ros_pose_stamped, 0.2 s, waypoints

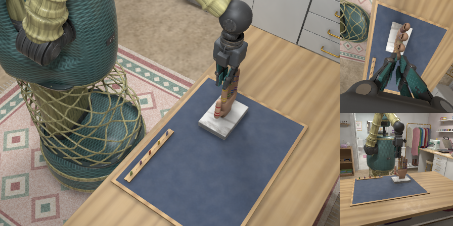R 700 -140 249, 0 -2 -100, 99 -17 1, 10. Camera 912 -982 1168, -26 56 -79, 90 43 1
pose: {position: {x: 0.7003, y: -0.1400, z: 0.2485}, orientation: {x: 0.765, y: 0.644, z: -0.007, w: 0.010}}
gripper: {position: 0.0100}

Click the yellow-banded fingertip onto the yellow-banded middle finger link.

pose: {position: {x: 0.7005, y: -0.1402, z: 0.2384}, orientation: {x: 0.765, y: 0.644, z: -0.007, w: 0.010}}
gripper: {position: 0.0001}
